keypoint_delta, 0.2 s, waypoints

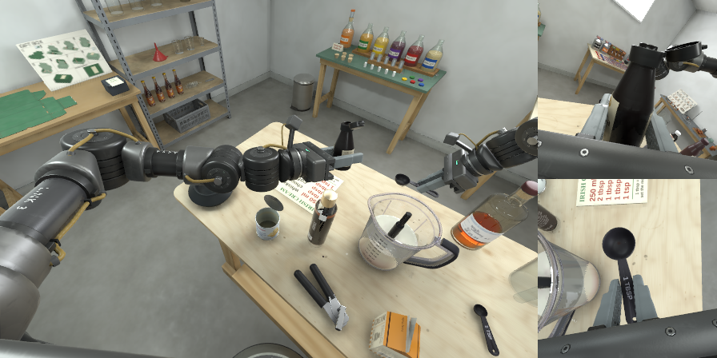R 448 521 432, -44 88 20, 46 3 89, 17. L 183 358 390, 95 8 30, 31 -34 -89, 40. Base. Head 5 49. Camera 692, 0 75 66, 100 0 0

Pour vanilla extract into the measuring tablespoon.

R504391456497498491487498485 L555503422498483468522505444 B500500500
